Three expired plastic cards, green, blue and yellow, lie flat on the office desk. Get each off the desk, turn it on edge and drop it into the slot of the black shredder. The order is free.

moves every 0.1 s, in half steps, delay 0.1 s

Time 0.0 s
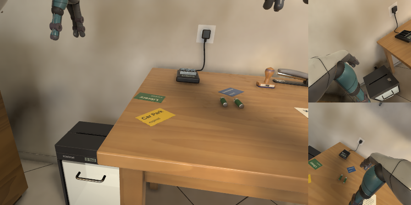C523 R565490353500600500514501599119t521486652i530630654m506630655e614419226 L432515408500600500487500401119t521513652i530370654m506370654e362536329

hold
R493504504502502499500t500503501i500497501m500496500 L504506499494498500500t500497501i500503501m500504500e497492505
R484512510504502499500t500507501i500493501m500493500 L508512500484494496500t500493501i500507501m500507500e495480512
R470524520506504498500t500510501i500490501m500490500 L516524500475490492500t500490501i500510501m500510500e496472518
R458534530506504498500t500511500i500490500m500490500 L523532500469488492500t500489500i500510500m500511500e503472520
R449538534508506498500t500510500i500491500m500489500 L527540499464486491500t500490500i500509500m500511500e510476520
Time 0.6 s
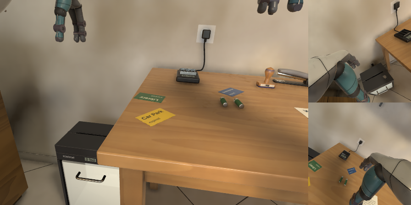C523 R561493356500600502516498599105t521495653i530620655m506621654e613417229 L435518407503599488491488401105t522505653i530380655m506379654e361533331

R446540537510506497500t500510500i500490500m500489500 L527540499464486491500t500490500i500510500m500511500e509478518
R447540535510506497500t500510500i500490500m500489500 L526542497464486491500t500490500i500510500m500510500e508482516
R447540535510504499500t500511500i500490500m500489500 L528540497464486491500t500489500i500510500m500510500e510482514
R447540535510504499500t500511500i500490500m500489500 L528540497464486489500t500489500i500510500m500511500e509486512
R447538535510504499500t500499500i500501500m500499500 L529542499466486488500t500489500i500511500m500511500e509486510
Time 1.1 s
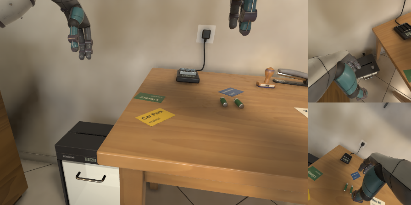C523 R548503365503600509521491597072t521512653i530604655m506604655e607409247 L442528405514590459501458409072t522488653i530396655m506396654e364527336

R447540535508506498500t500508500i500495500m500497500 L526544497466486490500t500490500i500511500m500511500e509488510
R447538535510506497500t500499500i500498500m500498500 L526544497464484491500t500491500i500511500m500511500e509488510
R447540535510506497500t500504500i500496500m500495500 L526544495464484491500t500491500i500511500m500511500e509490510
R449540534510506499500t500499500m500499500 L526542497466486490500t500491500i500511500m500511500e508492508
R447540535508506500500t501513499i500492499m500497499 L528542495466486490500t500490500i500506500m500505500e510494508
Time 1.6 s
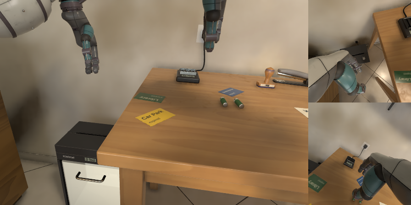C523 R535513375506599516526483595062t521516653i530599655m506598655e599408268 L450538403527572436507432427039t522473653i530413655m506414655e366524339

R447540535510504497500t500501500i500498500m500498500e478540580 L528544495464486491500t500491500i500506500m500505500e512494505
R447540535510504497500t499500500i500499500m500499500e492566579 L528544495464484491500t500498499i500505499m500502499e512494505
R449542534510506497500t499497500e499584575 L530544496466484490500t501489497i500511497m500507498e514496505
R449542532508506500500e494586572 L531542494466486490500t500499500i500501500m500502500e516498506
R449544532510504499500e484576571 L531540494466486490500t500497500i500502500e518500506
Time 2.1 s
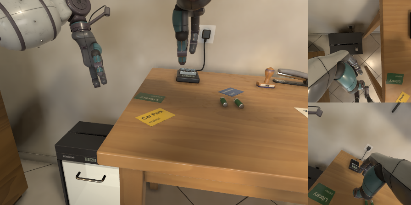C523 R522523384509597523530476592056t521519653i530596655m506597654e593419288 L458548401541546422508412452017t522461652i530426653m506422653e370522341

R452548531510504497500m500499500e483580567 L531538494464484491500t500491498i500505499m500502500e520500505
R456552528510506497500e485594562 L535536493464484491500t499502500i500498500m500499500e524500506
R466554521508506500500e493600550 L535532493464486491500t499504501i500495501e524500506
R478552512510506499500e497590534 L531524494466486490500e522498506
R491540505510504497500e497568521 L524514496469486492500t500502501e521502503
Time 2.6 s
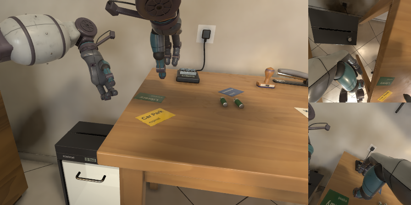C523 R511535391512595529534469589056t521520653i530596655m506596654e590440304 L467556399554517418504402483019t521462653i530423654m506421654e376522343

R496528499508504498500e497542513 L517506495473488493500e520508499
R499516498506502498500 L512504497480492495500
R499510498
hold
L499500498
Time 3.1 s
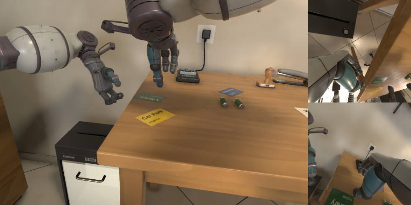C523 R511540391514593533536464586056t521520653i530596655m506596654e589450307 L471557399560500420500400500021t521463653i530421655m506421654e380523343

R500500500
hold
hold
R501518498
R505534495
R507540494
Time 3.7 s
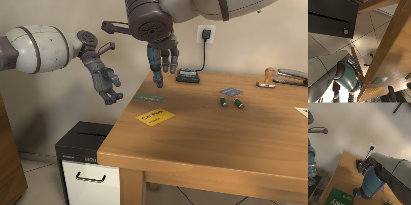C523 R511541391514593533536464586056t521520653i530596655m506596654e589451308 L471557399560500420500400500021t521463653i530421655m506421654e380523343

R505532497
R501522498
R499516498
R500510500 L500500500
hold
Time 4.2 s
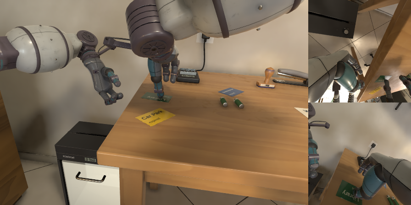C523 R511548390514593533536464586055t521521653i530596655m506596654e589455308 L470557399560500420500400500021t521463653i530421655m506421654e380523343

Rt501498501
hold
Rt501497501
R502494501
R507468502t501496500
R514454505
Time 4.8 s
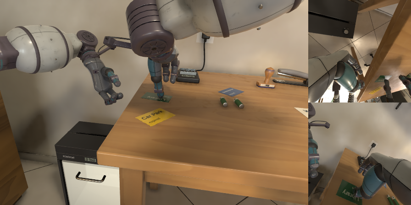C523 R512548390513594533536465587055t521521653i530596655m506596654e589455308 L471557399560500420500400500021t521463653i530421655m506421654e380524343

R524460506t500500499
R528480505t500501500
R522494505
R509498504
R502500501
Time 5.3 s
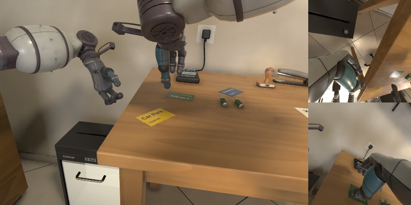C523 R517541391514593533536464586056t522519653i530596655m506596654e593450303 L471557399560500420500400500021t521463653i530421655m506421654e380524343

hold
hold
hold
R543494513
R583490525
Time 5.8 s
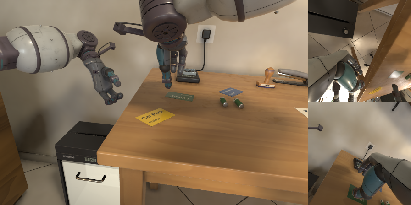C523 R517541391514593533536464586056t522519653i530596655m506596654e593450303 L471557399560500420500400500021t521463653i530421655m506421654e380524343

R594494527
R567506517 L502500499
R534506512
R517504508 L500502500
hold
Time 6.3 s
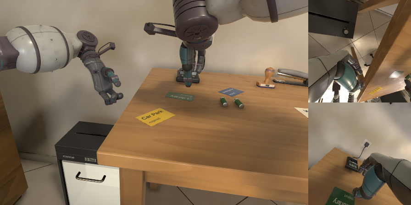C523 R533541396514593533536464586056t522519653i530596655m506596654e601450293 L471557399560500420500400500021t521463653i530421655m506421654e380524343

R504500499
hold
hold
hold
R501518498
R504534493
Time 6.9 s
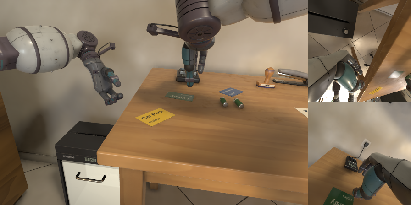C523 R534541396514593533536464586056t522519653i530596655m506596654e601450293 L471557399560500420500400500021t521463653i530421655m506421654e380524343

R506540492
R505530495 L501500502
R501522498
R499516498
R500512500
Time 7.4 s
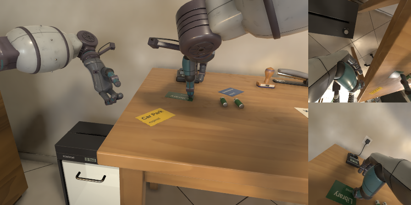C523 R535548395514593533536464586056t522520653i530596655m506596654e601454294 L471557399560500420500400500021t521463653i530421655m506421654e380524343

hold
hold
Rt499496500
hold
Rt499495501
R492508502t499494501 L507502517
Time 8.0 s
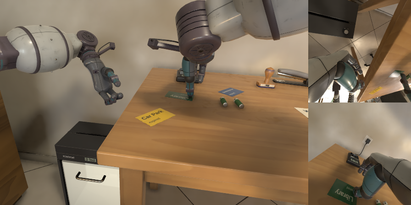C523 R535549395513594533536465586053t522523653i530596655m506596654e601454294 L470557399560500420500400500021t521463653i530421655m506421654e380524343

R478508502 L518504545
R456508506t500493501 L524504552
R434508507t501492501 L516502531
R417508508t502492501
R411508507t503492501 L496502501
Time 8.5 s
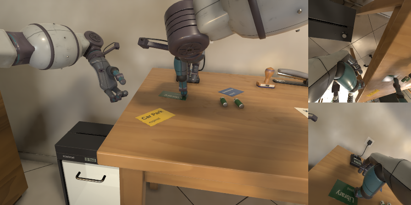C523 R527548396513593533536465586053t519522653i530596655m506596654e597454300 L474557406560500420500400500021t521463653i530421655m506421654e391518347

R413510509t504492501
R416510510t504492500 L501502502
R422510508t505492500e442516555
R429510506e454528543 Le498500499
R445510504t504493500e472540528 L498502501
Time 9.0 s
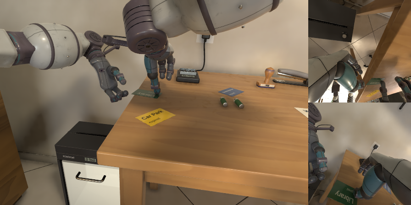C523 R507548398514594533536465586056t520520653i530596655m506596654e583455314 L474557406560500420500400500021t521463653i530421655m506421654e391518347

R462508504t505492501e484540517
R480510501
R490510503t503494501
R494510502
Rt502495501
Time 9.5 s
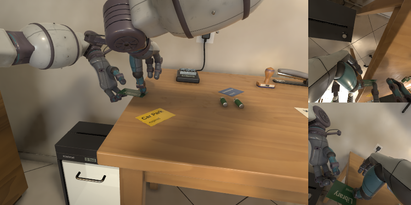C523 R498548399513594533536465587057t522519653i530596655m506596654e579461318 L474557406560500420500400500021t521463653i530421655m506421654e391518347

hold
hold
Rt500495500
hold
L501502502
Rt499495500
L501502502
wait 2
R502510501t499496501 L511502487
Rt498496501 L521500472
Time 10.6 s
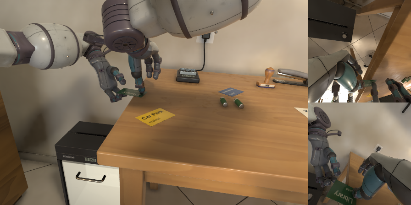C523 R498548399513594533536465586056t523519653i530596655m506596654e579461318 L474557406560500420500400500021t521463653i530421655m506421654e391518347

L530502457
L530500457t500498500i500502500m500501500
Rt498496500 L526502464t500495500i500505500m500504500
Rt498496500 L519500476t500495500i500505500
L510500489t500495500i500505500m500504500
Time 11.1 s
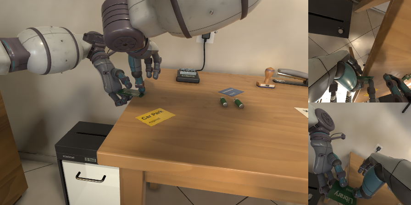C523 R497548399513594533536465586056t522519654i530596655m506596654e579461318 L480557397560501420501400500018t521461653i530423655m506422654e386524343

Lt500496500i500505500m500504500
Rt498496500 Lt500496500i500505500m500504500
Rt498496500 L504502499t500496500i500506499m500504500
Lt500501500i500507499m500504500
Lt500501500m500504501
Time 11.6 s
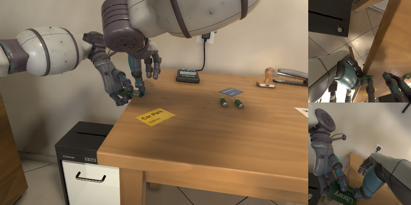C523 R497548399513594533536465586056t522519653i530596655m506596654e579461318 L481557396560501420501400500005t521455653i529430655m506429654e386525343

Lm500505500
Lt500498500i500501500m500500499
Rt497497500 Lt500494498i500502499m500500499
R504504501 Lt501490497i500505498m500500499
R504490501 L500500500t501487496i500507497m500502499
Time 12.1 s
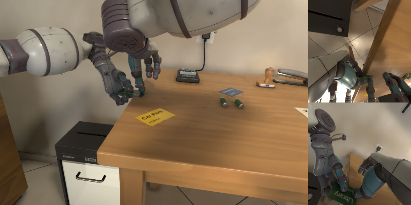C523 R497548399513594533536465586056t522520653i530596655m506596654e579461318 L481557396560500420500400500001t521455653i529435654m506433654e386525342

R505470497 L490500503
R507446488 L474496505t501490497i500506498m500502499
R516434467t501502500 L451490509506500498500t501494499i500504499m500501500e456492499
R527436439t502503500 L429488513516500498500
R536454418 L419492524526500497500t501494498m500502499
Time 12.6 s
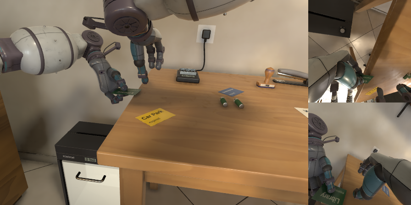C523 R500537394514593533536464586058t520518653i530596655m506596654e582455315 L475556397560502420500400497000t521452653i530436654m506433654e382525342

R543472406 L423504537534502497500
R546492401 L437522550538502496500
R548502400e557508435 L455538557538502496500t501492498i500506498m500503499
R542514410e550518445 L471548562538502496500t501490497i500507497e491496498
R533530429 L482552563541502497500t501489497i500507497m500504499e496496499
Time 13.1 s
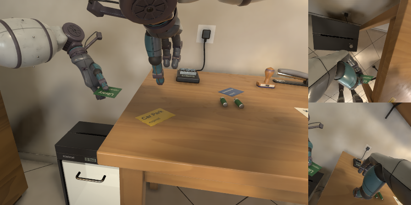C523 R511532371513593534536464586056t521520653i530596655m506596654e596452300 L458561408559524423497405468000t521452653i530436654m506433653e369523340

R521540455 L486554564541500497500e497502497
R511540478 L486558566540500496500e499508496
R502528493 L486558566540500496500e500512494
R499516498 L488558563541500497500e502514493
L489556561543500497500e502516491
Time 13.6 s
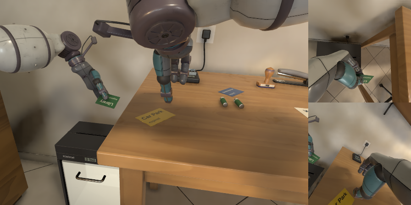C523 R514540362514593533536464586056t521520653i530596655m506596654e601457294 L454576425559547434493422438000t521452653i530436654m506434654e369523340

L489558561542500495500
L489562559542500495500
L489568553540500496500
L490576540541498497500
L493580527540498496500
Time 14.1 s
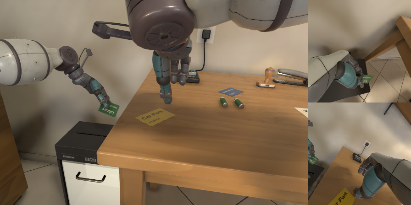C523 R514541362514593533536464586056t521520653i530596655m506596654e601457295 L451592440560565453489448415000t521452653i530436654m506434654e371528338

L495582514542500495500
L499572502542500495500e476554455
L500556494538500496500
L500538492534500495500
L500524494524500496500
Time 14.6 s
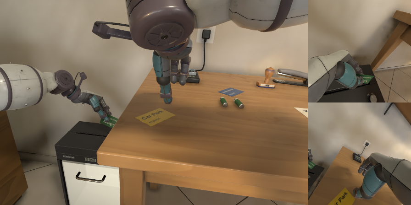C523 R514540362514593533536464586056t521520653i530596655m506596654e601458295 L450609443561575476487480403000t521452653i530436654m506434654e368539329

L501514496
L502506499504498499500t501491497i499506498
Lt501493498i499505499m501502499
hold
hold
